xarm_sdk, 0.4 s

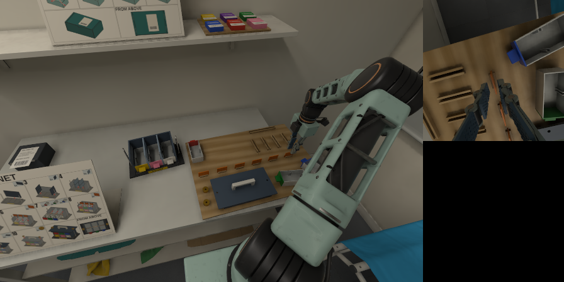R 474 -383 75, 0 0 -100, -100 -5 0, 20. Base. Head -12 47. Camera -2 118 740, 66 -14 -73, -21 -98 0
arm.set_servo_cartesian([473.9, -382.5, 74.7, 180.0, 0.1, -87.2])
arm.set_gripper_position(126)
base.move(0.0, 0.0, 0.0)
head.move(-12.1, 47.2)

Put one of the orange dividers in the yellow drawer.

arm.set_servo_cartesian([473.9, -381.8, 61.2, 180.0, -0.1, -87.1])
base.move(0.1, -0.1, 0.0)
